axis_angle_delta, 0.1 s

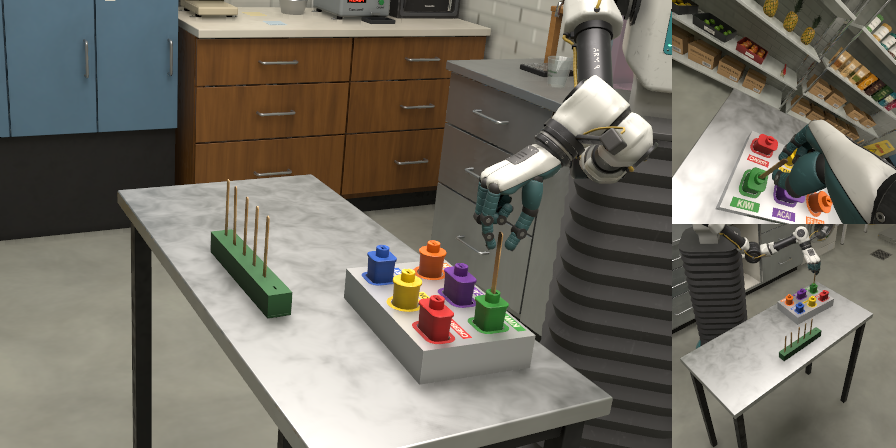R 576 -268 187, 9 -4 -100, 44 -90 8, 5, tips 15 32 124, 16 61 126, 7 43 74, -10 40 66, -21 39 59. Base. Camera 1759 -248 641, -91 -20 -36, -24 97 7

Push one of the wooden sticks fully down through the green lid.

position: 0.0 0.0 0.0; gripper: 0.0; thumb: 0.0 0.5 0.0; index: 0.0 -0.5 0.0; middle: 0.0 0.0 0.0; ring: 0.0 0.0 0.0; little: 0.1 0.0 0.0
base: 0.0 0.0 0.0
